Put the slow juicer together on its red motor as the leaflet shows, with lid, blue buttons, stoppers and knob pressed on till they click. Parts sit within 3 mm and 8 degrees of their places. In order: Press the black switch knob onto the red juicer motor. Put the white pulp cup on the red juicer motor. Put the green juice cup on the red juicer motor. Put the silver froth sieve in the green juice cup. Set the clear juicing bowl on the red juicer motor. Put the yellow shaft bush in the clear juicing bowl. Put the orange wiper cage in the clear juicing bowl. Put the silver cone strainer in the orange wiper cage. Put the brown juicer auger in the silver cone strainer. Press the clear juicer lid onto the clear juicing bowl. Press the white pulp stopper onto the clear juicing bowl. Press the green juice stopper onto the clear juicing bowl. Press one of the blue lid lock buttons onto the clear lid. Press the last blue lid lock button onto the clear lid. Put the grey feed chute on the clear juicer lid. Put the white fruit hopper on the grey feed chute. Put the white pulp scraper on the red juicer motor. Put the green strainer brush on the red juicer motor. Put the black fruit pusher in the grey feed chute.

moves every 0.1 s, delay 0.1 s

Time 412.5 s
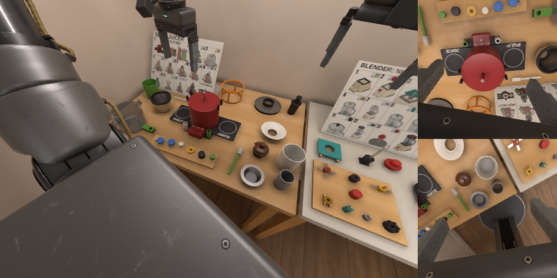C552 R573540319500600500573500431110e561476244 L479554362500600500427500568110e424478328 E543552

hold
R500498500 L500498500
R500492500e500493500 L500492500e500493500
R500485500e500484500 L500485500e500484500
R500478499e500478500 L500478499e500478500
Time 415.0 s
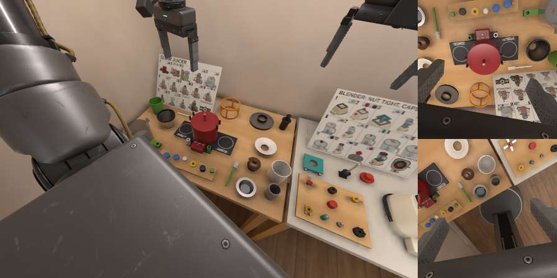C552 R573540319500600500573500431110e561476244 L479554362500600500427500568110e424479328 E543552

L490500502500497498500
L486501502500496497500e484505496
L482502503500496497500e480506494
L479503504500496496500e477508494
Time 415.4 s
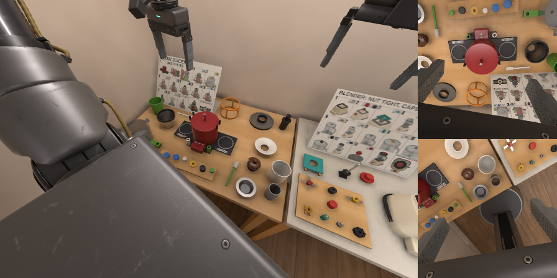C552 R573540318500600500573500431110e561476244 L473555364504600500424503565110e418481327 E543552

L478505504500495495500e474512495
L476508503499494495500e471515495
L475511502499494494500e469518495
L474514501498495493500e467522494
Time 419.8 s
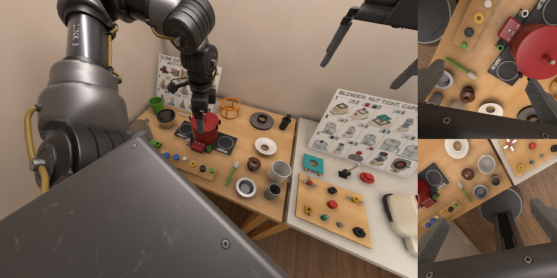C552 R573540319500600500573500431110e561476244 L494599347500600500508500600110e437513361 E543552

L499530491500500496460
L499542488499500494460
L499547488499500493460
L498550486499500493460
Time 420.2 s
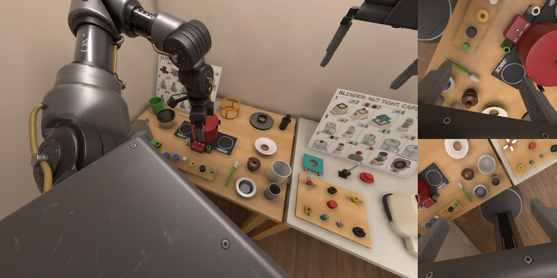C552 R573540319500600500573500431110e561476244 L494614343507600499508500600076e437524365 E543552

L498550485500500493472e500536509
L499549485500499493500
L499549485499500493500
L499548487499500493500
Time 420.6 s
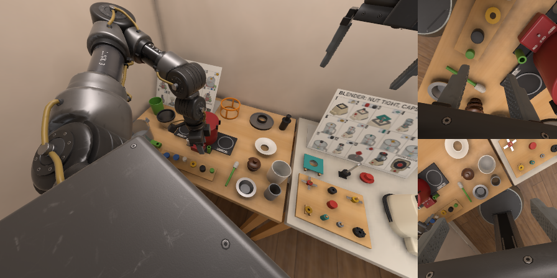C552 R573540319500600500573500431110e561476244 L493635337516599499508500600048e436540369 E543552

L498545488500500493500e486546500
L498538490500500494500e486539498
Re500501500 L499530491500500496500e488530497
L500521494500500497500e492520497
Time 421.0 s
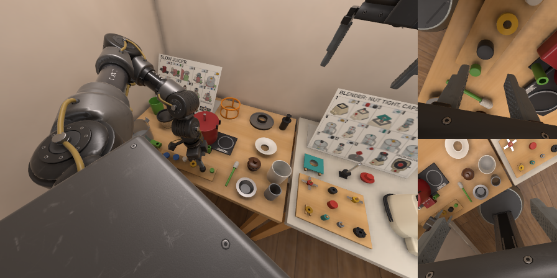C552 R573539319500600500573500431110e561476244 L493650332523597498508500600048e433555368 E543552

L500512496
L499507498500500499500
hold
hold
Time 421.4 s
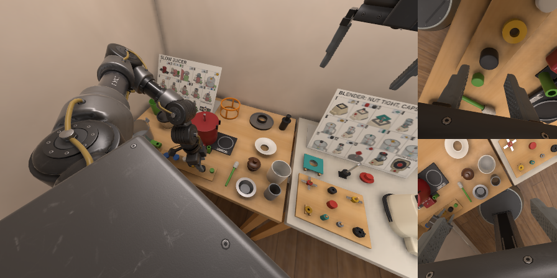C552 R573540319500600500573500431110e561476244 L492655331525597498508500600048e431559368 E543552

hold
hold
hold
L501511499
L502522499500500499500
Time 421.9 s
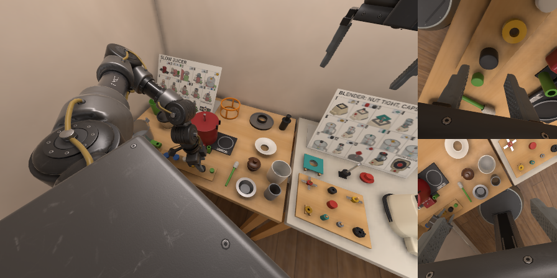C552 R573540319500600500573500431110e561476244 L493656332525597498508500600048e431560368 E543552

L501525499
L500519500500500500468
L500512500
hold
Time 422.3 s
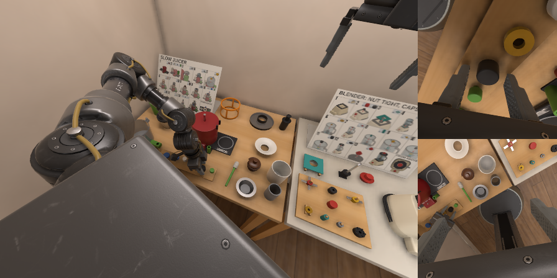C552 R573540319500600500573500431110e561476244 L493664331525597498508500600033e432566367 E543552

L500501500
hold
hold
L499488505500496500500
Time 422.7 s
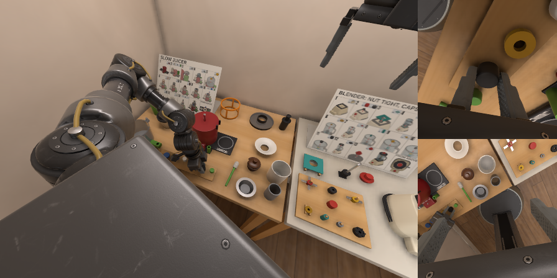C552 R573540319500600500573500431110e561476244 L493664331525597498508500600029e432566367 E543552

L497477511500491500500
L496478518500486500500
L496487521500483500500
L496492523500482500500
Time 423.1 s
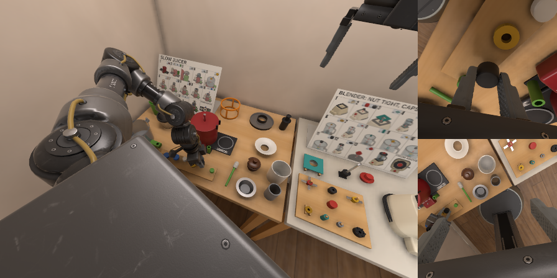C552 R573540319500600500573500431110e561476244 L492657338526597502490500600029e427560367 E543552

L495494524500482500500
L495495524500482500500e494490498
L495495523500481500500e495491499
L495494523500481500500
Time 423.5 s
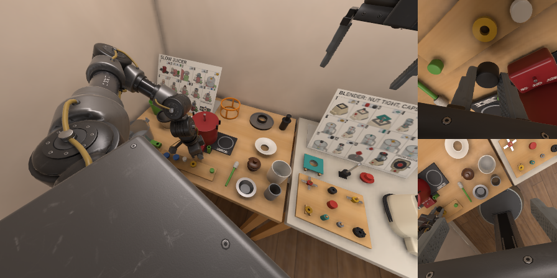C552 R573540319500600500573500431110e561476244 L490654347524597509465500594029e423557365 E543552

L495494523500482501500
L495494523501482501500
L495495523501482500500
L495496521500483500500
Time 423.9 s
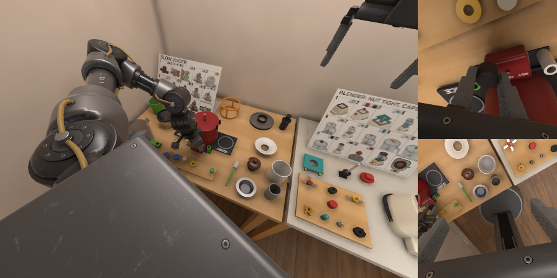C552 R573540319500600500573500431110e561476244 L487652357521597515442500581029e422555365 E543552

L495497518500486500500
L497501513500490500500
L498506508500493500500
L499505504
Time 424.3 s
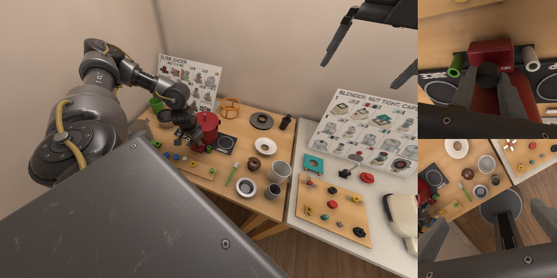C552 R573539319500600500573500431110e561476244 L486653363518597518429500571029e421555365 E543552

L500502501
hold
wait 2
L500500500
L500502500
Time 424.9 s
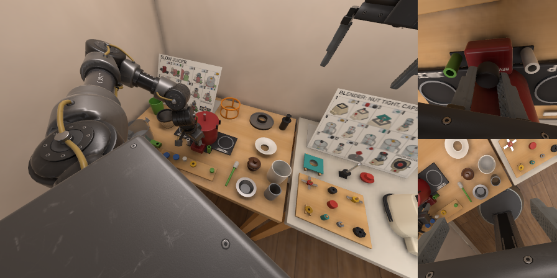C552 R573540319500600500573500431110e561476244 L486653363518597518429500570029e421555365 E543552

L500505500
L500506500
L500506500
L501505500
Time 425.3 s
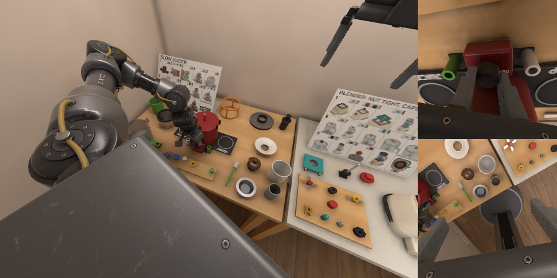C552 R573540319500600500573500431110e561476244 L486655363518597518429500570029e422556365 E543552

L500505500
L500506499
L500507499
L500506500
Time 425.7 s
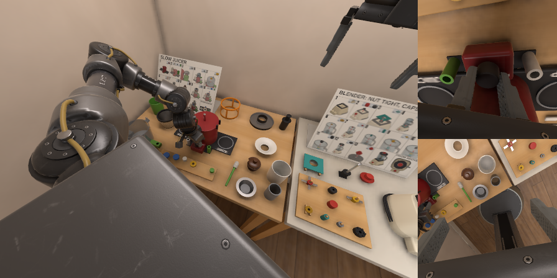C552 R573540319500600500573500431110e561476244 L486658363518597518429500570029e423557365 E543552

L500506500
L500508500
L500511500
L500511500
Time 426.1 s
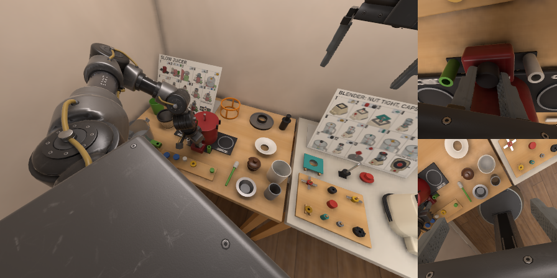C552 R573539319500600500573500431110e561476244 L486658364518596519429500570029e423558366 E543552

hold
hold
hold
L500507500
L500504500
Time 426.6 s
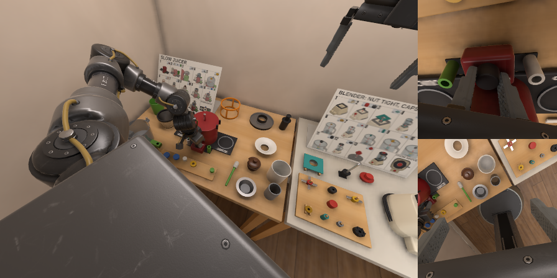C552 R573539319500600500573500431110e561476244 L486659364518596519429500570029e423558366 E543552

L500502500
L500499500
L500497500e503495500
hold
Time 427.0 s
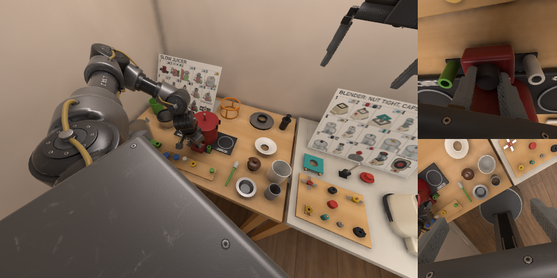C552 R573540319500600500573500431110e561476244 L486659363518597518429500570029e423557365 E543552

hold
hold
L500500500
hold
hold
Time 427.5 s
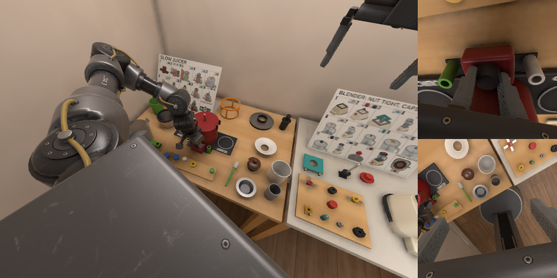C552 R573540319500600500573500431110e561476244 L486659363518597518429500570029e423557365 E543552

hold
hold
L500500499500500500514
hold
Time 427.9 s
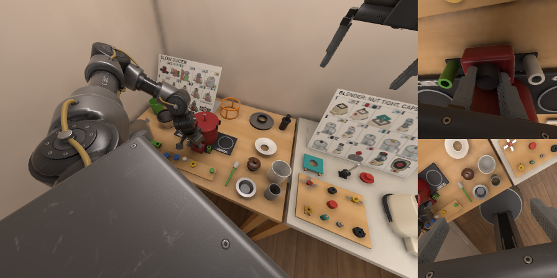C552 R573540319500600500573500431110e561476244 L486659363518597518429500570029e423557365 E543552

hold
hold
L500499500
hold
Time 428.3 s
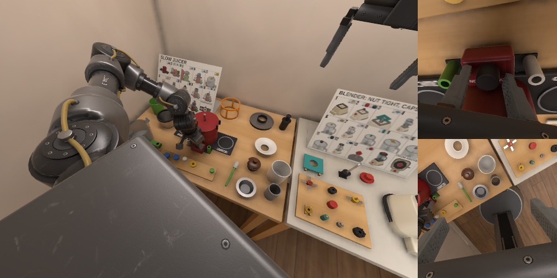C552 R573540319500600500573500431110e561476244 L486659363518597518429500570043e423557365 E543552

hold
hold
R495510486 L500484495
R489520471 L502469487499502501540
R485526459 L510471471498505503540
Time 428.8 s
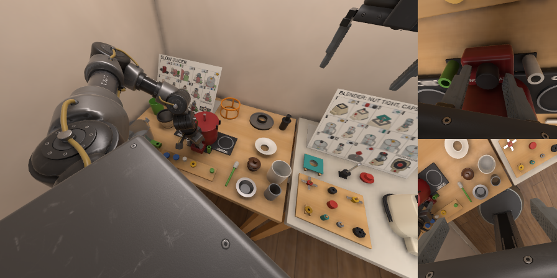C552 R572543315500600500573500431110e563473239 L486655362518597518429500570043e422555364 E543552

R484528454 L520482457496508504540
R484531455 L532491457496510505540e563492516
R485531458 L541494465496511505540e574490515
R486527463 L548495474497511504529e576490509
